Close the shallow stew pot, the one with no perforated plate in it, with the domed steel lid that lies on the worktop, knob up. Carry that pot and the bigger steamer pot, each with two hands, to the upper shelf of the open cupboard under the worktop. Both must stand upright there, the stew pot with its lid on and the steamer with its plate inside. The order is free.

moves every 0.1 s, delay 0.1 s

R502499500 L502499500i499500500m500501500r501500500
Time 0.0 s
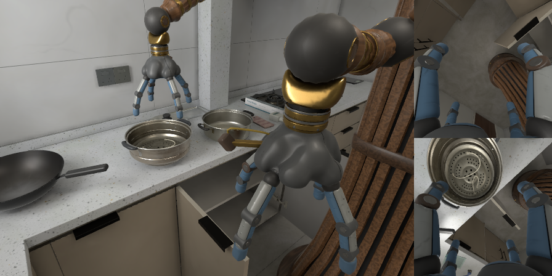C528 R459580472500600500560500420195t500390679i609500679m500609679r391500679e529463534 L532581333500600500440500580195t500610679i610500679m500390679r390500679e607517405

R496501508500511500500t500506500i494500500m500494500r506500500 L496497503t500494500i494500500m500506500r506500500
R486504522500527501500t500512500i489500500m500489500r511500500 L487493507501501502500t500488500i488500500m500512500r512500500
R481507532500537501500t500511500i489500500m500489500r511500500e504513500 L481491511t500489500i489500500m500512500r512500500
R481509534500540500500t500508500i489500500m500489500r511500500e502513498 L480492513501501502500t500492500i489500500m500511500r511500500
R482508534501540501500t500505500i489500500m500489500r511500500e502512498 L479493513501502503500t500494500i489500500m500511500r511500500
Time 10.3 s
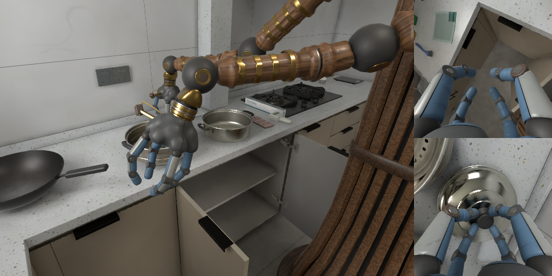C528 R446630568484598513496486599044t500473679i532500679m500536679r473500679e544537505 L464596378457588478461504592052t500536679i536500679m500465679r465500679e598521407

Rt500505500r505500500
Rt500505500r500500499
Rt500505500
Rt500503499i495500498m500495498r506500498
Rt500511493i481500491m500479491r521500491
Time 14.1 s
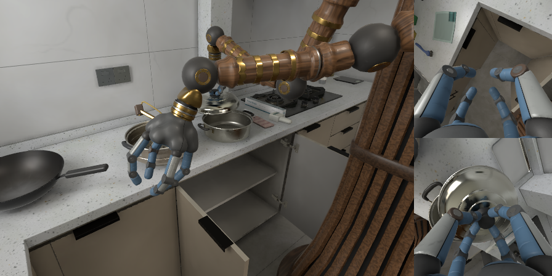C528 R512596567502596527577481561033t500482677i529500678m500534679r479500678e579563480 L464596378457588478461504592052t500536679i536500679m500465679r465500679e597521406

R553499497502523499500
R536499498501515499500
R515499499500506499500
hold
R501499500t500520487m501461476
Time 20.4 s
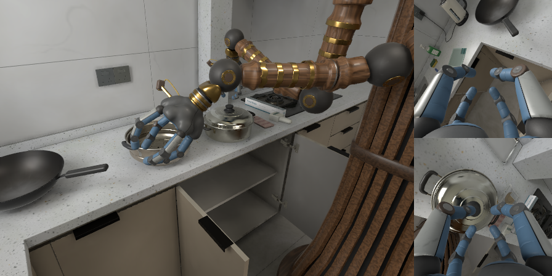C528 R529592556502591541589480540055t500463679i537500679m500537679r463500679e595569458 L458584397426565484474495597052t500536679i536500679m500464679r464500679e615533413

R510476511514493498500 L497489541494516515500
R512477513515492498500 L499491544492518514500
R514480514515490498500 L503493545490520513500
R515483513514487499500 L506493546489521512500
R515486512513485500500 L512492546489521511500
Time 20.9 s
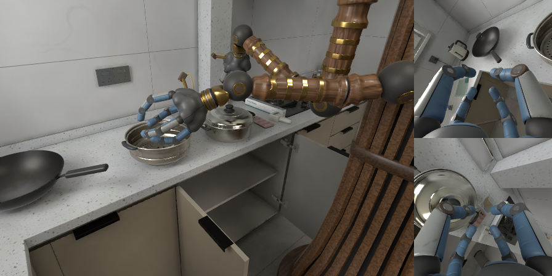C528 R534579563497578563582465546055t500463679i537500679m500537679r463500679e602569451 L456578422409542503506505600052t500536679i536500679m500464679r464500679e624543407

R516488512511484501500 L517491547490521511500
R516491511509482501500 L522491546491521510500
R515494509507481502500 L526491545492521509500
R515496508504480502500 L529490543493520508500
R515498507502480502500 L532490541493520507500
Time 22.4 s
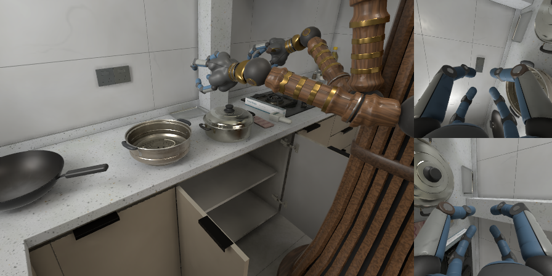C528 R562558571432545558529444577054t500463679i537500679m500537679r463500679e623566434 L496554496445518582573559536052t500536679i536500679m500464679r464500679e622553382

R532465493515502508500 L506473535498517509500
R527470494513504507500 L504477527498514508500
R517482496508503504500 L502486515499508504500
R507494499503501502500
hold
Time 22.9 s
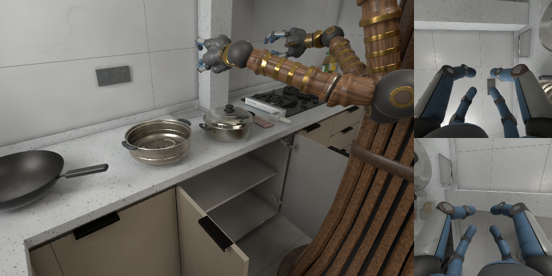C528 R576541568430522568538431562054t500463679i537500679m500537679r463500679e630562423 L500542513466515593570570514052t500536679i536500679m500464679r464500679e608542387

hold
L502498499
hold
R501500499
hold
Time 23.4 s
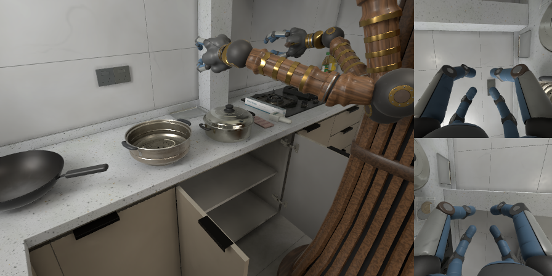C528 R577541568430521568538431561054t500463679i537500679m500537679r463500679e630562422 L500541513467515593571570514052t500536679i536500679m500464679r464500679e608542387

R501500500
R501500500
hold
L502499500
R502500499 L502500500
R502502499e499503501 L502502500
R502506500e499508501 L502506500e499506502
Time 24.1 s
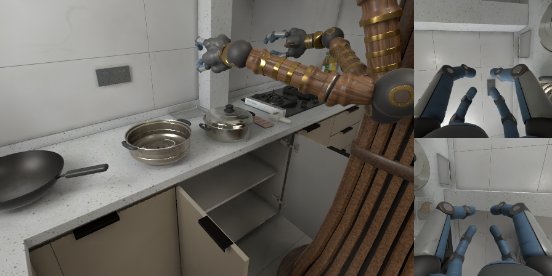C528 R576541568430521568538431561054t500463679i537500679m500537679r463500679e630562422 L500541513467515593570570514052t500536679i536500679m500464679r464500679e608542387

R501510500e499512502 L501510500e499510502
R501513500e499515501 L501513500e499513501
R502516500e499518501 L501515499e499516501
R502520500e500520501 L502519499e499519501
R502522499e500520500 L502522499e499520501
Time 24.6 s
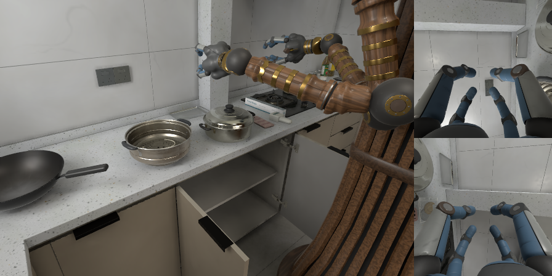C528 R576548568430521568538431561054t500463679i537500679m500537679r463500679e630569422 L500548513467515593570570514052t500536679i536500679m500464679r464500679e608548387

R502524499e500520499 L502524499e499519501
R502522500e500520500 L502522500e499519501
R502519500e500520501 L502519500e499519501
R502518500e499520501 L501517500e499518501
R501519500e499520501 L501518500e499518501
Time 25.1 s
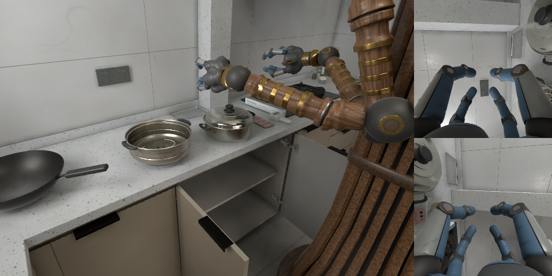C528 R576560568430521568539431561054t500463679i537500679m500537679r463500679e630579421 L500560513467515593571570514052t500536679i536500679m500464679r464500679e608560387

R501520500e500520501 L502519500e499519501
R502519499e500520501 L502518499e499519501
R502519499e499520501 L502518499e499519501
R502518500e499520501 L502518500e499519501
R502518500e499520502 L502518500e499518501
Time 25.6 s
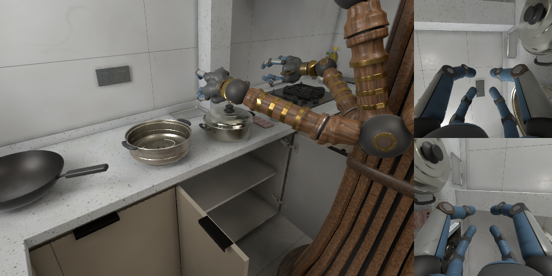C528 R576572568430521568538431561054t500463679i537500679m500537679r463500679e630590421 L500572513467515593570570514052t500536679i536500679m500464679r464500679e608571387

R501518500e499520501 L501518500e499518501
R501518500e500520501 L501518499e499518501
R502518500e500520501 L502517499e499518501
R502518500e499520501 L502517500e499518501
R501518499e499520501 L501518500e499518501
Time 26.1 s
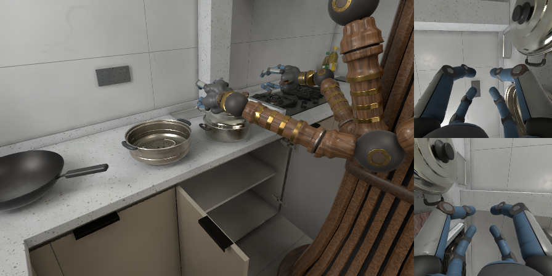C528 R576582568430521568538431561054t500463679i537500679m500537679r463500679e630601421 L500582513467515593571570514052t500536679i536500679m500464679r464500679e608581387

R501519499e500520501 L501518500e499519501
R502520500e500521501 L502520500e499519501
R502520500e499521501 L502520500e499519501
R501519500e499521501 L501518499e499519501
R501519500e500521501 L501518499e499519501
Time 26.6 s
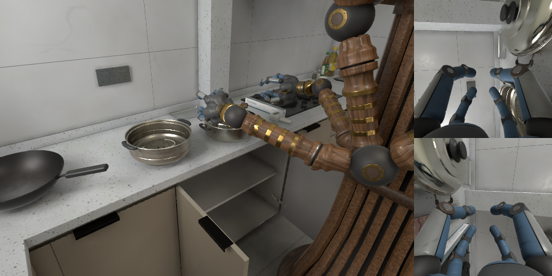C528 R576593568430521568538431561054t500463679i537500679m500537679r463500679e630612421 L500594513467515593571570514052t500536679i536500679m500464679r464500679e608592387

R502519500e500521501 L502519500e499519501
R502520500e499520501 L502520500e499519501
R501518500e499520501 L501518499e499519501
R501518499e500520501 L501518499e499519501
R501519499e500521501 L502518500e499519501
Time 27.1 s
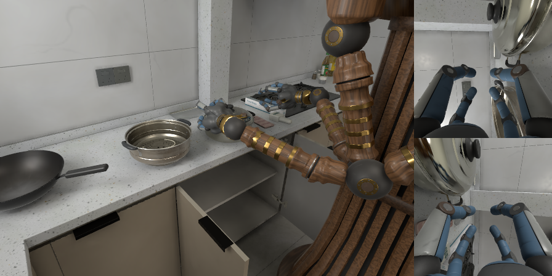C528 R576604568430521568538431561054t500463679i537500679m500537679r463500679e630623422 L500605513467515593571570514052t500536679i536500679m500464679r464500679e608603387

R501520500e499521501 L502520500e499519501
R502519500e499520501 L501519500e499519501
R502519500e500520501 L501519500e499519501
R501520500e500520500 L502519500e499519501
R501519500e499520501 L502518499e499519500
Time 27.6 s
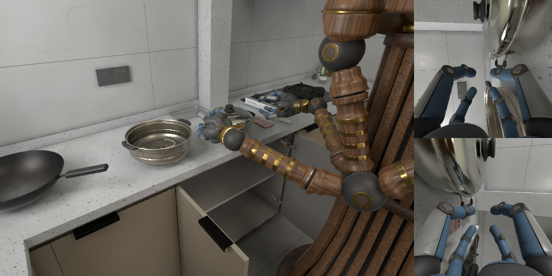C528 R576615568430521568538431561054t500463679i537500679m500537679r463500679e630634422 L500616513467515593570570514052t500536679i536500679m500464679r464500679e608614388

R502518500e499520501 L501518499e499518501
R502518499e499520501 L501518500e499518501
R501517499e499520501 L501516500e499519501
R501514500e499521503 L501513500e498519501
R501511500e499518503 L502511500e498516501
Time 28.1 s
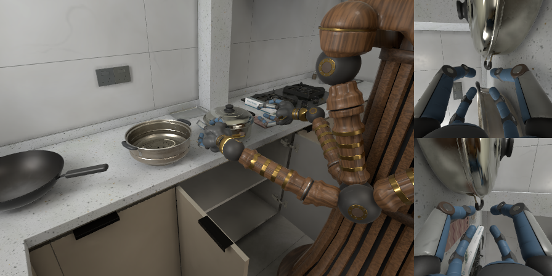C528 R576626568430521568538431561054t500463679i537500679m500537679r463500679e630645422 L500626513467515593570570514052t500536679i536500679m500464679r464500679e608625387

R501508500e499512502 L502507500e499510500
R501504500e499505501 L501503499e499504501
hold
hold
R497502506t500501500i499500500m500499500r501500500e504501507 L500502508
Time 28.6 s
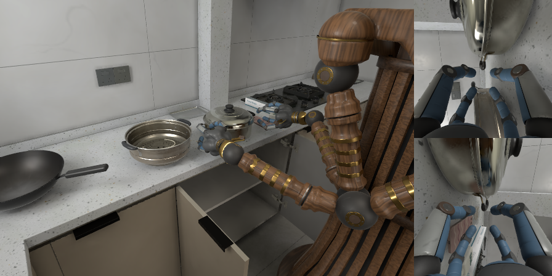C528 R576630568430521568538431561054t500463679i537500679m500537679r463500679e630651422 L500630513467515593570570514052t500536679i536500679m500464679r464500679e608630387

R491504513t500503499i494500498m500496498r505500498e507502514 L498504517
R488504516t500501500i499500500m500499500r501500500e501504517 L496504520
R488502515t500503499i494500498m500495499r505500499 L495502520
R488501513t500500501i502500501m500501501r499500501 L494501518
R487499513 L495499518
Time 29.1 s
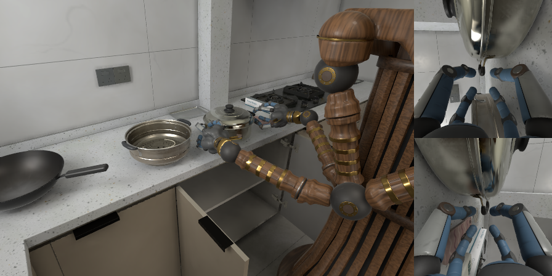C528 R571631574430521568538431561050t500465678i534500678m500534678r466500678e630652429 L498632521467515593570570514052t500536679i536500679m500464679r464500679e605625393

R487499513i503500501 L495499518
R487499512t500499500 L495499517
R493500508 L498499511
R499500502r499500500
hold
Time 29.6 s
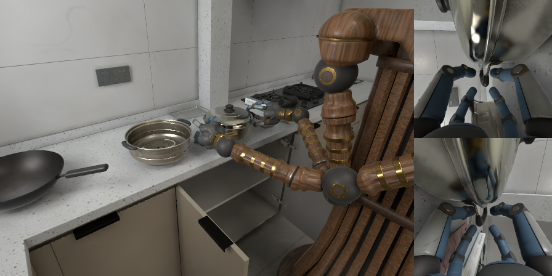C528 R564632581430521568538431561052t500464679i535500679m500535679r465500679e625655437 L494632530467515593571570514052t500536679i536500679m500464679r464500679e600617401

hold
Rt500503500i497500500m500498500r502500500 Lt500498500i497500500m500503500r503500500
R500500500t500505500i495500500m500496500r504500500 Lt500495500i495500500m500505500r505500500
Rt500505500i495500500m500496500r504500500 L502499501i495500500
R500499499t500505500i495500500m500496500r505500500 Lt500495500i495500500m500505500r505500500
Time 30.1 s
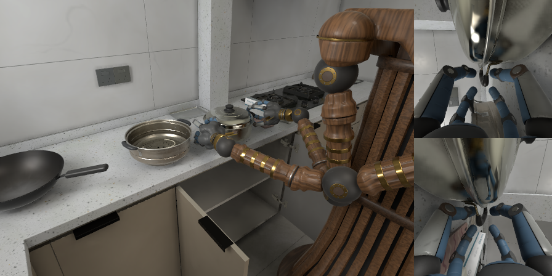C528 R564631581430521568538431561047t500467679i533500679m500534679r466500679e625655437 L494632530467515593570570514047t500534679i533500679m500467679r467500679e601617400

Rt500505500i495500500m500496500r505500500 L503499500t500495500i495500500m500505500r505500500
Rt500505500i495500500m500495500r505500500 L503499500t500495500i495500500m500505500r505500500
R500500499t500505500i494500500m500495500r505500500 Lt500495500i494500500m500505500r505500500
R500500498t500505500i494500500m500495500r505500500 L502499501t500495500i494500500m500505500r505500500
Rt500505500i494500500m500495500r505500500 Lt500495500i494500500m500505500r505500500
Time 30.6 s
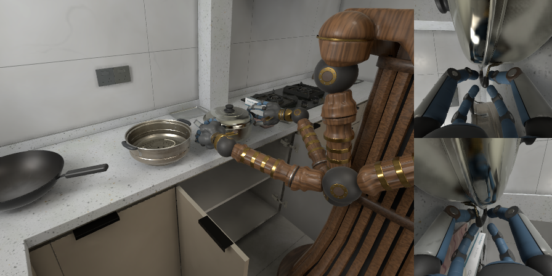C528 R564631580430521568538431561033t500475679i526500679m500527679r473500679e625655436 L495632530467515593570570514032t500526679i526500679m500474679r474500679e601617401

R501499499t500505500i494500500m500495500r505500500 L503498500t500495500i494500500m500505500r505500500
Rt500505500i494500500m500495500r505500500 Lt500495500i494500500m500506500r506500500
Rt500505500i494500500m500495500r505500500 Lt500495500i494500499m500506499r506500499
Rt500506500i493500499m500495500r506500500 Lt500495500i494500499m500506499r506500499
Rt500506500i493500499m500494500r506500500 Lt500495500i494500500m500505500r505500500
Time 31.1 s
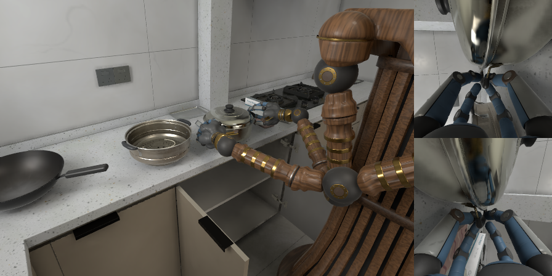C528 R563631580430521568538431561018t500483679i517500680m500520679r480500679e625654436 L495631531467515593570570514016t500518679i517500679m500482679r482500679e601617401

Rt500500499i498500499m500494500r506500500 Lt500501500i495500500m500505500r502500500
Rm500494500r506500500 L501499500t500494497i492500495m500507496r508500496
Rt500509496i489500494m500492495r508500495 Lt500483489i478500484m500521485r522500485
Rt500519491i475500485m499480486r521500486 Lt500476484i468500475m500530476r532500476
R500498499t500523487i468500479m499474480r527500480 L502497499m500530478
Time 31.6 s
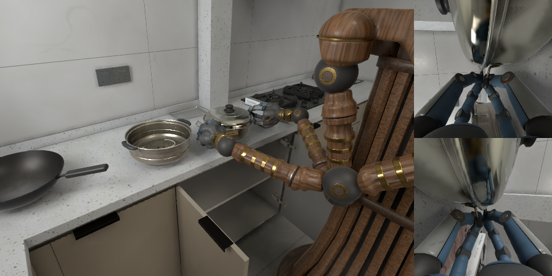C528 R564631580430521568538431561011t500484679i515500680m501515680r486499680e626654436 L495632531467515593570570514009t500515679i513500679m500486678r485500678e601617401

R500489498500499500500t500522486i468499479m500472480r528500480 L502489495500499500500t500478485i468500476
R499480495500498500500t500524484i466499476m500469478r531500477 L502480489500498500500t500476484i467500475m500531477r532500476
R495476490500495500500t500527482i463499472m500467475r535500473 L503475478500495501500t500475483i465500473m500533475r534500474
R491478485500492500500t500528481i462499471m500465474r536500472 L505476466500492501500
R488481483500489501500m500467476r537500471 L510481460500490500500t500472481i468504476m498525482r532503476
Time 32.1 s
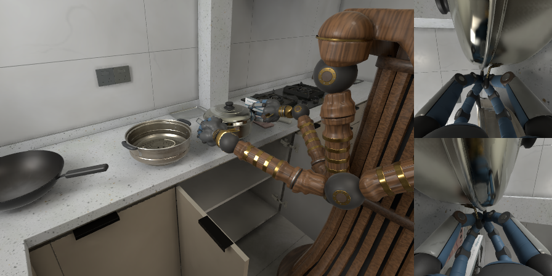C528 R562627579428522566537431562007t500486679i513500679m500513677r486500679e624655438 L495627528464516592570570516007t500515679i512499678m501489676r486500678e603622396

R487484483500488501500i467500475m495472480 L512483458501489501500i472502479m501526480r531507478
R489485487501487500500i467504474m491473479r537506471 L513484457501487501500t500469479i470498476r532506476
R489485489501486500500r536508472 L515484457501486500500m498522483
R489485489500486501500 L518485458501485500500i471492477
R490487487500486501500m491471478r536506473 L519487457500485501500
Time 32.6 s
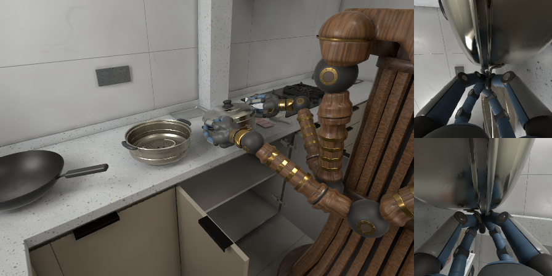C528 R553617568414521546520431569000t500489678i509496677m509508674r487494678e618657447 L502617504443516581564570532001t500518680i508508675m503497671r490494675e620639386

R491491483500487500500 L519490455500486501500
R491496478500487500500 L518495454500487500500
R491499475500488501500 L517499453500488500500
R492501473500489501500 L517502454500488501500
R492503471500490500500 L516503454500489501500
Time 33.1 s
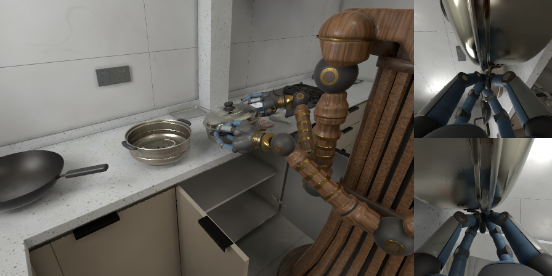C528 R546614557406521525504431572001t500488679i509496677m509509675r487493678e612658453 L511614483427516566556569545001t500518680i508508675m503497671r490494675e640650379

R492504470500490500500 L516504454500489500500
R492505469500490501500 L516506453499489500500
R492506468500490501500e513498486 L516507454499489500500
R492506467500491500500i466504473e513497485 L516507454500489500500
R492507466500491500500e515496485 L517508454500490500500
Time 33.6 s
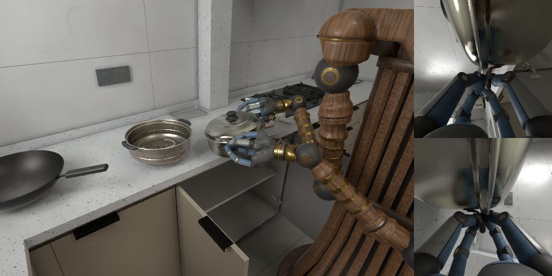C528 R539617537402521504488431571001t500488679i509496677m509509675r487493678e620656446 L521617456414516548544570557001t500518680i508509675m503497671r491494675e656656368

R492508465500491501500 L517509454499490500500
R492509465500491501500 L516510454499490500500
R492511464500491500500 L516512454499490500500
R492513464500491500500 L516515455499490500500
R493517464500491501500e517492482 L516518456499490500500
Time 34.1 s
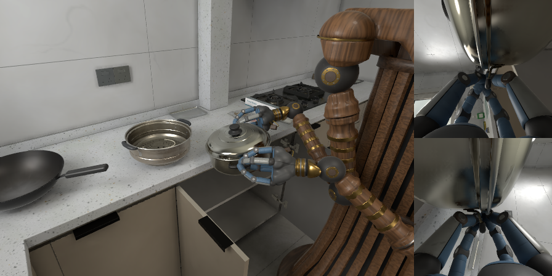C528 R533622515403522487476431568001t500488679i509496677m509509675r487493678e631653436 L530622433407515533534569564001t500518680i508509675m503497671r491494675e672658356

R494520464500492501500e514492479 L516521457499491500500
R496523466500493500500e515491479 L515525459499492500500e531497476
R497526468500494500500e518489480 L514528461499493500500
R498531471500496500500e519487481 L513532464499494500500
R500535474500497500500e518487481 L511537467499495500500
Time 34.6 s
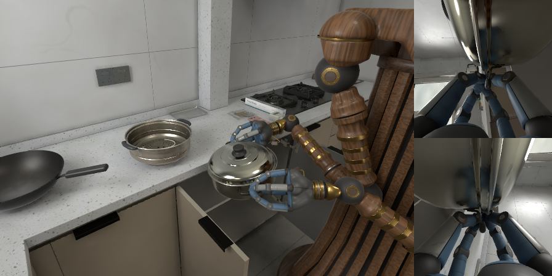C528 R529635494406521473466431564001t500488679i509496677m509509675r487493678e641647424 L538634412403515519524569568001t500518680i508509675m504497671r491494675e689656344

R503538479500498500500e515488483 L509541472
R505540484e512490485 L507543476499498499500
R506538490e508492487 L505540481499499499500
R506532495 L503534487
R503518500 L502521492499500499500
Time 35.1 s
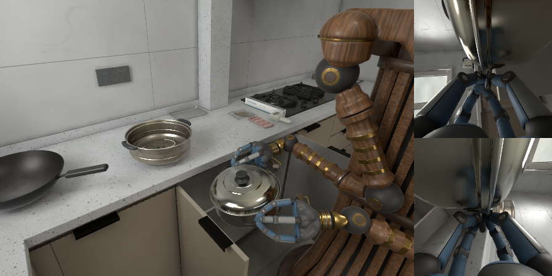C528 R530655481407521469464431562001t500488679i509496677m509509675r487493678e649641414 L542655399402515514521569569001t500518680i508509675m504497671r491494675e701654339

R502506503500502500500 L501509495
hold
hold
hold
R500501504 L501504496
